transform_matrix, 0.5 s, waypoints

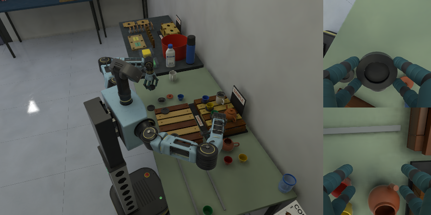R 452 -282 941, -1 1 -100, 31 95 1, 69, tips 19 -43 131, 19 43 131, -19 43 131, -19 -42 131. L 391 393 959, 1 1 -100, 94 34 1, 47, tips 19 30 131, 19 -33 131, -19 -31 131, -19 32 131. Base. Camera -203 -870 2072, 34 63 -70, 86 -51 -4
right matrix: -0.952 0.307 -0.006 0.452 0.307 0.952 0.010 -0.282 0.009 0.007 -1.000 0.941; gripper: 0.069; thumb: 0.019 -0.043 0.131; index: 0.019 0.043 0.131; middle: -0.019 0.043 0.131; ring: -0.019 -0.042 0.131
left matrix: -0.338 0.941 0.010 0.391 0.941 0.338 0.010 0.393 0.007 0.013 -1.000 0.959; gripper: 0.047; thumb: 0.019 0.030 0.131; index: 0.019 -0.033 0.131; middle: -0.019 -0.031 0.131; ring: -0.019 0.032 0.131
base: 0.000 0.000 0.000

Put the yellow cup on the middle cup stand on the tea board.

right matrix: -0.952 0.307 0.002 0.566 0.307 0.952 0.001 -0.419 -0.001 0.001 -1.000 0.919; ring: -0.019 -0.043 0.131
left matrix: -0.336 0.942 0.005 0.359 0.942 0.336 0.000 0.188 -0.002 0.004 -1.000 0.959; gripper: 0.032; thumb: 0.019 0.028 0.131; index: 0.019 -0.028 0.130; middle: -0.019 -0.028 0.130; ring: -0.019 0.027 0.130
